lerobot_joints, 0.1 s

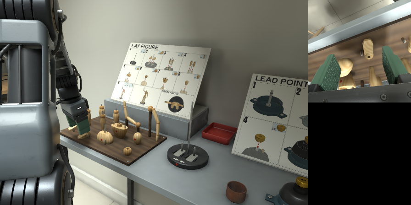R joints -55 16 110 -12 49 67, 336 335 58, 19 -2 -98, 9 100 0, 71. Torso joints 328. Base. Camera -28 -338 387, 72 63 -31, 67 -75 3
{"j1.pos": -54.5, "j2.pos": 16.2, "j3.pos": 110.1, "j4.pos": -12.4, "j5.pos": 48.9, "j6.pos": 67.5, "grip.pos": 76, "t1.pos": 328.2, "forward.pos": 0.0, "left.pos": 0.0, "turn_left.pos": 0.0}

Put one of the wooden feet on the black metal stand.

{"j1.pos": -56.1, "j2.pos": 19.0, "j3.pos": 106.3, "j4.pos": -12.2, "j5.pos": 49.8, "j6.pos": 68.8, "grip.pos": 76, "t1.pos": 328.2, "forward.pos": 0.0, "left.pos": 0.0, "turn_left.pos": 0.0}
